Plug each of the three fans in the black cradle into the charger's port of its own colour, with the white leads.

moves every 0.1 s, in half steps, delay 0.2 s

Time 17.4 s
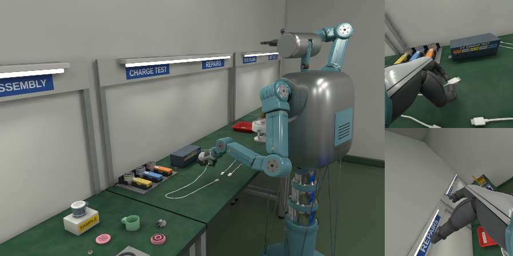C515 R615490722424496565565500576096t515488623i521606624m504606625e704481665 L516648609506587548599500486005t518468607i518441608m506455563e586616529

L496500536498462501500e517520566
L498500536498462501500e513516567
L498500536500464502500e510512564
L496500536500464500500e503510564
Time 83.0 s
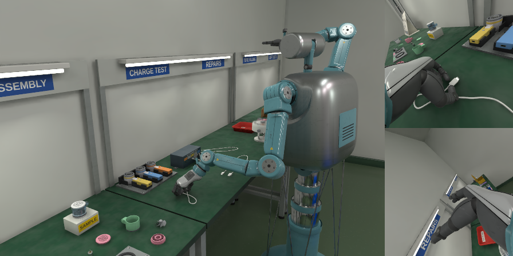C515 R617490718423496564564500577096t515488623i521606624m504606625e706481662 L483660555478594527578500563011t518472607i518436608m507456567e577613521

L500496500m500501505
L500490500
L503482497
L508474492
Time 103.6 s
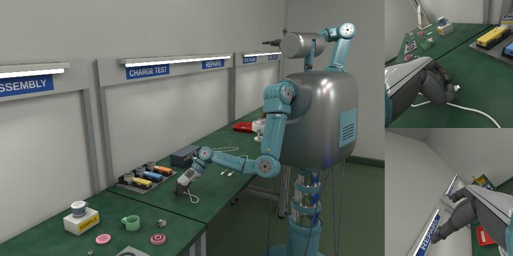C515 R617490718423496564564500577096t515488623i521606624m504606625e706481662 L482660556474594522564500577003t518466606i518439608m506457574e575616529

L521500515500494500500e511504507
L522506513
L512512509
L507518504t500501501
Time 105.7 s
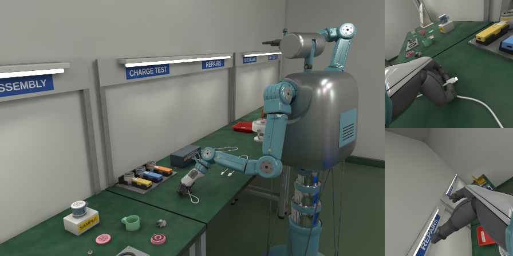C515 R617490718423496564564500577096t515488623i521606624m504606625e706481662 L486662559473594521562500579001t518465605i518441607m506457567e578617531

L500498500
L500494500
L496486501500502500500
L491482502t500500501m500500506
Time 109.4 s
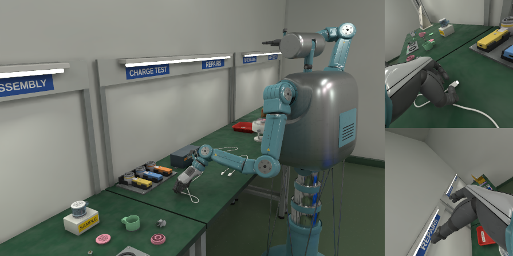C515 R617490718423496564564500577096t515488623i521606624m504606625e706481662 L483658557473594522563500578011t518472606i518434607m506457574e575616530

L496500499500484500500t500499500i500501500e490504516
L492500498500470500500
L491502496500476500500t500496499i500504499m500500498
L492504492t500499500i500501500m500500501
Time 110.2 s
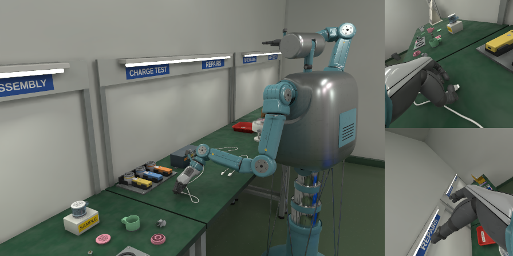C515 R617490718423496564564500577096t515488623i521606624m504606625e706481662 L480659555470594518551500586006t518468605i518438607m506457573e573617534

L499508496
L499506496
hold
L500506500
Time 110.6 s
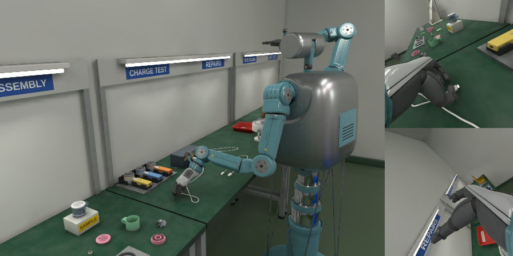C515 R617490718423496564564500577096t515488623i521606624m504606625e706481662 L480660554470594518551500586008t518470606i518436608m506457574e573617534

Lt499501501
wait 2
L500498502t499503502i500499500
L503490505498500500500
L513490513493496503500t499503501
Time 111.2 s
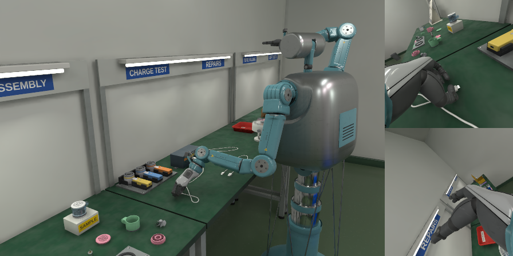C515 R617490718423496564564500577096t515488623i521606624m504606625e706481662 L480660554470594518551500586008t518470606i518436608m506457574e573617534

L522496522488492507500t500500499
L517508516490494506500
L507514506
L500512500
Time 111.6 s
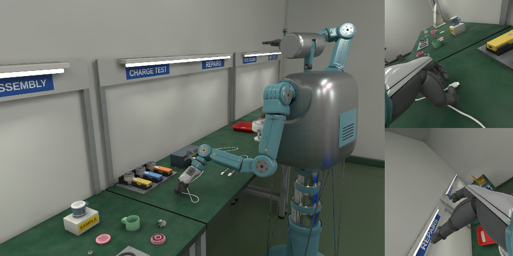C515 R617490718423496564564500577096t515488623i521606624m504606625e706481662 L483659557467594511548507588011t517472607i518435608m506457574e575618537

hold
hold
Lt500497500i500503500
Lt500495500i500505500
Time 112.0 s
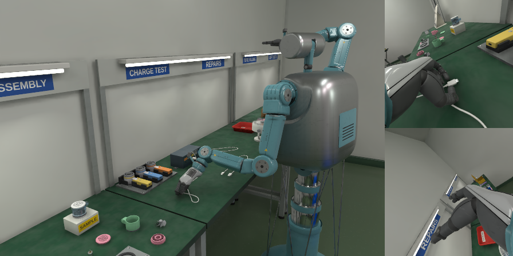C515 R617490718423496564564500577096t515488623i521606624m504606625e706481662 L483660557467594511548507588010t517471606i518435608m506457574e575619537

Li500505500
Lt500497500i500505500
Lt500498500i501505500
Lt500498500i501505500
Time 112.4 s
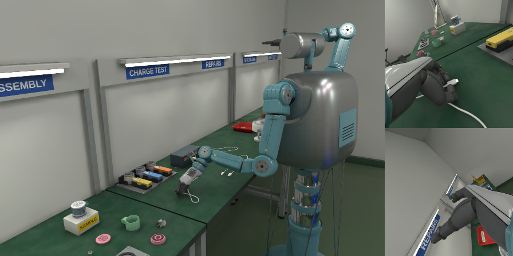C515 R617490718423496564564500577096t515488623i521606624m504606625e706481662 L483660557467594511548507588003t517467606i518441608m506457574e575619537

Lt500502500i500501499
Lt500499498i500503497m500500499
L500502500t501497497i501505496m500500497
Lt501495498
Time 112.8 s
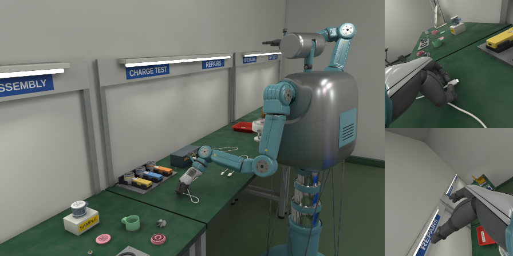C515 R617490718423496564564500577096t515488623i521606624m504606625e706481662 L483660557467594511548507588002t517467606i518443608m507457574e575619537

Lt501495498i501506498m500500497
Lt500496498i501505498m500500497
Lt500498499i501504499m500500497
L500506500505500497500t500499499i501503498m500500497
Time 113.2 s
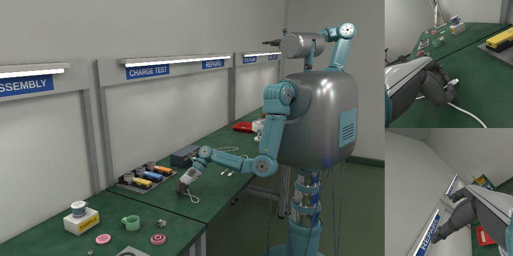C515 R617490718423496564564500577096t515488623i521606624m504606625e706481662 L483660557467594511548507588001t518466606i519443608m507457570e575619537

L500508500509500496500i500503498
L500512500509500496500m500499498
L500512498505500495500t499498499i500504498
L500512498503500497500
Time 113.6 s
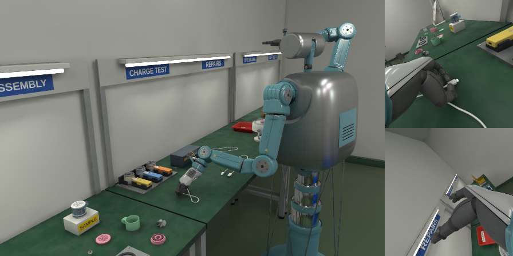C515 R617490718423496564564500577096t515488623i521606624m504606625e706481662 L483661557468594515548502588001t518466606i518442608m507456567e575618537

Lt499497499i501505498m500500498
Li501506498m500499498
Lt499496498i501506497m500499498
hold
Lm500500499
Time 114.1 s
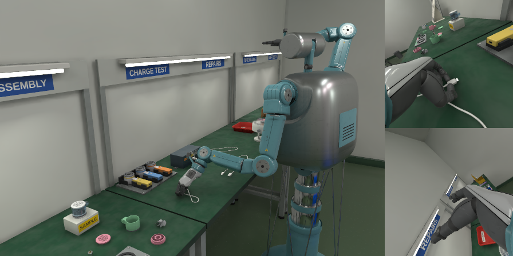C515 R617490718423496564564500577096t515488623i521606624m504606625e706481662 L483662557469594516548500588002t518466606i518442608m507455564e575618537

hold
L500506500t500494497i502509496
L500502500t500493497
L496490501e491496496
L487476501i501509495e484494496
L472460504t500494497i501508495e471494501
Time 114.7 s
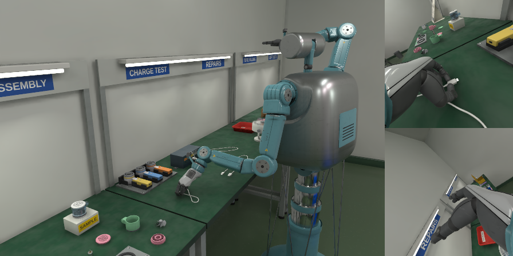C515 R617490718423496564564500577096t515488623i521606624m504606625e706481662 L483661557470594516548500588002t518466606i519443608m507455563e574618537

L457452506498502501500t500495498i501506496
L440460510
L423476511498502501500
L420494510497502503500
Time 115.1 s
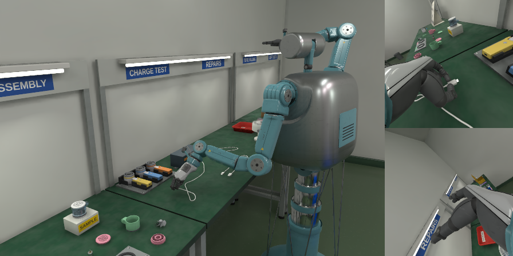C515 R617490718423496564564500577096t515488623i521606624m504606625e706481662 L474653558470594516549501587002t518466606i519443608m507455563e566616539

L426510509497502503500t500496497i500505497
L440516509t500495497i500506497
L460514505500502502500t501494497i501507497
L479510503t501493496i502508496
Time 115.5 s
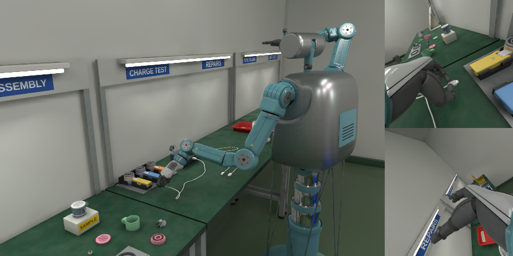C515 R617490718423496564564500577096t515488623i521606624m504606625e706481662 L458654560469594514550503587002t518466607i518443608m507455563e553612545

Lt500494496i501507496
Lt500497498i500504498m500500499
L500500500
Lm500500501
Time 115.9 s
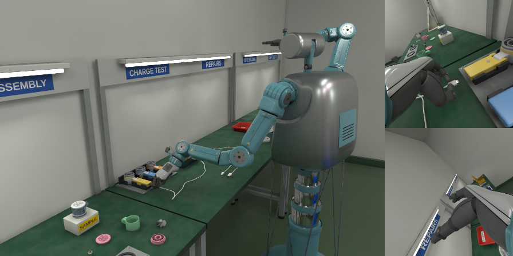C515 R617490718423496564564500577096t515488623i521606624m504606625e706481662 L456655561468594515550504586002t518466607i518443608m507455563e551611546

L500502500m500500501
L502508499500500498500
L502518499503502497500
L503524497505502497500
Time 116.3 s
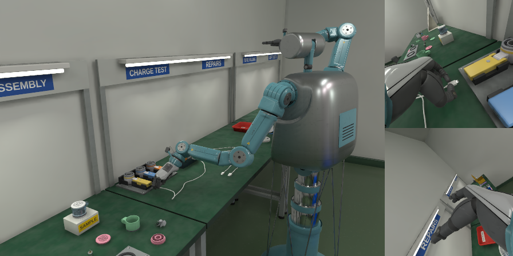C515 R617490718423496564564500577096t515488623i521606624m504606625e706481662 L456655560468594515550503586002t518466607i518443608m507455563e551611546

L505526497503502497500
L502520499
L502514500
hold
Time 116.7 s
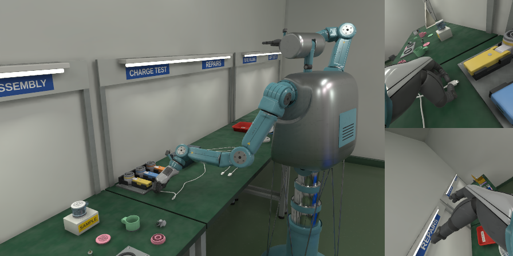C515 R617490718423496564564500577096t515488623i521606624m504606625e706481662 L457660560471594517551500586002t518466607i518443608m507455563e552612546

hold
Lt500496498i501505497
Lt500495497i501506496
L500504500t500494497i501507496
L500506500t500495497m500500499
L500510500t500496498i501506497
L500512500t500497498i501505497
L500516500i501504498
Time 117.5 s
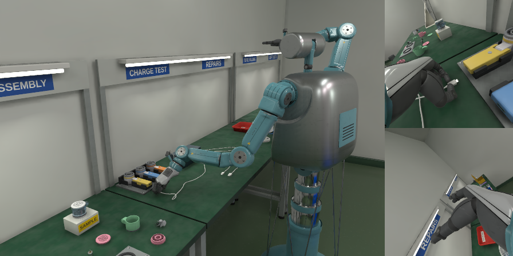C515 R617490718423496564564500577096t515488623i521606624m504606625e706481662 L456661560470594517552501586002t518466606i518443608m507455563e552612546

Lt500498499m500500501
L502508500t499498499m500500502
Lt499499499i500503499
Lm500501502
Lm500501502
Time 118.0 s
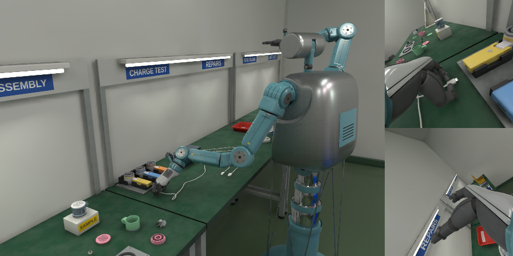C515 R617490718423496564564500577096t515488623i521606624m504606625e706481662 L456662560470594517551501586002t518466606i518443608m507455564e552612546

Lt499499500
Lm500500502
Lt499498499i501504499
Lt499495498i501507497
Lt500491496i502510495m500500499
L502506500t500490495i502511494m500499498
Lm500500497
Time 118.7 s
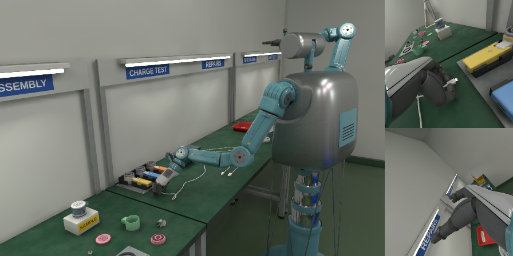C515 R617490718423496564564500577096t515488623i521606624m504606625e706481662 L456662560470594517551501586002t518466606i519443608m507456566e552612546

Lm500499497
hold
hold
hold
hold
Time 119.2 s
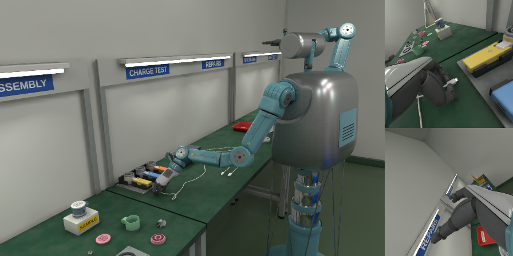C515 R617490718423496564564500577096t515488623i521606624m504606625e706481662 L456662560470594517551501586002t518466606i518443608m507455563e552612546

L502502500
L500498500
L498490501
L496480501t500494497i502508496e494496492
L493474503498500501500t500497498i501506497m500500499e491494494
L490474506495502503500
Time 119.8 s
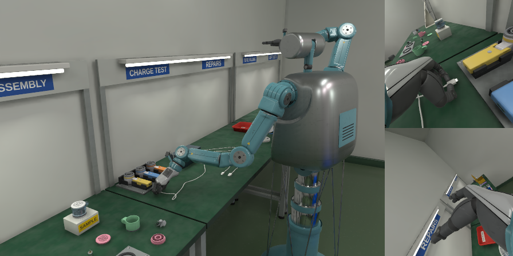C515 R617490718423496564564500577096t515488623i521606624m504606625e706481662 L456660560471594517551500586002t518466606i519443608m507455563e551611546

L490478506
L493484504498500501500
hold
hold
